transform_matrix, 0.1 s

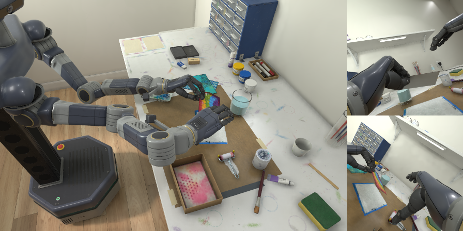R 639 -458 172, 52 28 -81, 74 32 59, 96, tips 15 -22 118, 21 112 121, 4 112 122, -13 113 119, -28 104 103. L 675 -284 134, 68 -61 -42, -47 7 -88, 0, tips 15 -39 124, 21 -50 126, 4 -50 126, -13 -47 122, -28 -49 109. Camera 392 -879 728, 19 66 -73, 96 -28 0
right matrix: -0.422 0.742 0.521 0.639 0.906 0.321 0.276 -0.458 0.038 0.588 -0.808 0.172; gripper: 0.096; thumb: 0.015 -0.022 0.118; index: 0.021 0.112 0.121; middle: 0.004 0.112 0.122; ring: -0.013 0.113 0.119; little: -0.028 0.104 0.103
left matrix: -0.563 -0.473 0.678 0.675 -0.792 0.075 -0.606 -0.284 0.236 -0.878 -0.416 0.134; gripper: 0.000; thumb: 0.015 -0.039 0.124; index: 0.021 -0.050 0.126; middle: 0.004 -0.050 0.126; ring: -0.013 -0.047 0.122; little: -0.028 -0.049 0.109

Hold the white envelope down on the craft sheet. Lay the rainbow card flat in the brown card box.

right matrix: -0.479 0.697 0.534 0.635 0.875 0.333 0.350 -0.448 0.066 0.635 -0.770 0.180; thumb: 0.015 -0.019 0.120; index: 0.021 0.098 0.125; middle: 0.004 0.099 0.125; ring: -0.013 0.101 0.122; little: -0.028 0.094 0.108
left matrix: -0.631 -0.440 0.640 0.661 -0.734 0.071 -0.675 -0.270 0.252 -0.895 -0.367 0.148; thumb: 0.016 -0.045 0.122; index: 0.021 -0.047 0.124; middle: 0.004 -0.049 0.125; ring: -0.013 -0.048 0.122; little: -0.027 -0.049 0.109
